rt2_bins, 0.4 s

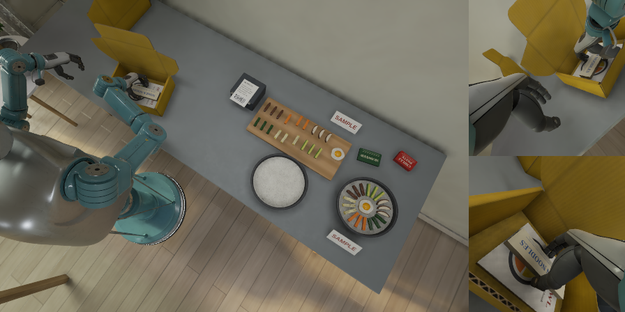R 512 0 31, 0 -21 -98, 100 0 0, 56, tips 15 11 125, 21 82 125, 4 82 125. L 464 236 148, 5 -2 -100, -93 37 -6, 42, tips 15 -19 124, 21 -75 125, 4 -76 125. Base. Camera 83 -639 1066, 24 12 -96, 30 -95 -5

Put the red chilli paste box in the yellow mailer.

0 128 128 156 128 128 128 106 128 129 128 128 128 128 128 128 128 128 128 128 128 128 128 142 128 128 128 128 128 128 128 128 128 128 128 128
